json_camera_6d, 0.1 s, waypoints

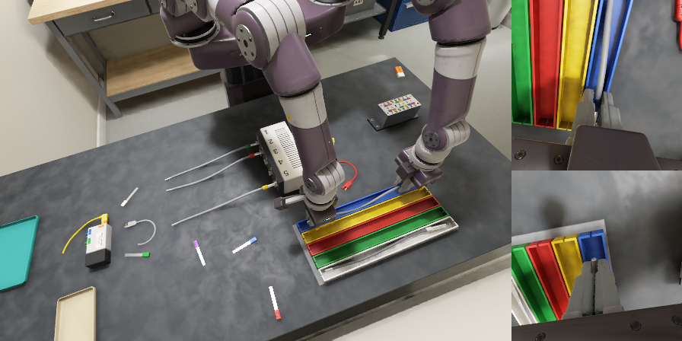R 154 130 695, 10 54 83, -33 -77 54, 6. L 412 41 726, 9 53 84, -34 -78 53, 10. Base. Camera 715, -9 -54 -84
{"right": {"position": [0.154, 0.130, 0.695], "rotation": [-0.938, 0.330, -0.104, -0.332, -0.772, 0.542], "gripper": 0.006}, "left": {"position": [0.412, 0.041, 0.726], "rotation": [-0.938, 0.329, -0.113, -0.337, -0.780, 0.527], "gripper": 0.010}, "base": [0.000, 0.000, 0.000]}

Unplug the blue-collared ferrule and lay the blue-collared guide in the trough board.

{"right": {"position": [0.158, 0.135, 0.705], "rotation": [-0.942, 0.321, -0.101, -0.323, -0.776, 0.542], "gripper": 0.016}, "left": {"position": [0.416, 0.047, 0.737], "rotation": [-0.940, 0.325, -0.103, -0.328, -0.781, 0.531], "gripper": 0.020}, "base": [0.000, 0.000, 0.000]}
